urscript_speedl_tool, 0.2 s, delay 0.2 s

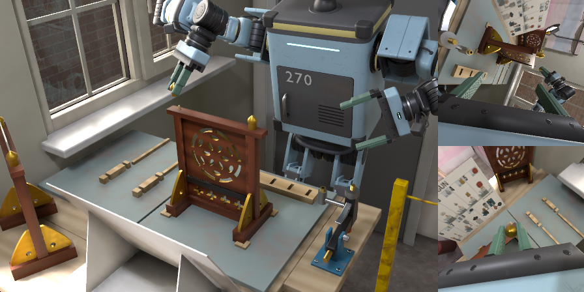R -140 443 1118, -51 82 -26, -46 0 89, 23. L 310 511 989, -90 40 15, -39 -92 7, 110. Base. Camera 824, -2 49 87, 100 5 0

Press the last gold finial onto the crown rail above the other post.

speedl(in_tool([-0.006, 0.000, 0.004, 0.00, 0.00, 0.00]), a=5) # right
rq_move(255) # right
speedl(in_tool([0.000, 0.000, 0.000, 0.00, 0.00, 0.00]), a=5) # left
rq_move(0) # left
set_base([0.000, 0.000, 0.00])
